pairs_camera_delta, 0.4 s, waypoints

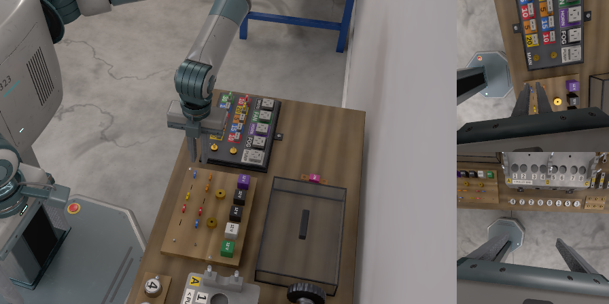R -303 170 856, 0 64 77, -32 73 -60, 128. L -72 12 1329, -1 63 77, 98 17 -13, 17. Camera 1085, 0 -64 -77

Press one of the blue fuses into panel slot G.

R: position x=+0 y=+0 z=+0 rotation rx=-0.1 ry=+0.1 rz=+0.0 | L: position x=-12 y=+39 z=+16 rotation rx=-0.4 ry=-0.1 rz=+0.1
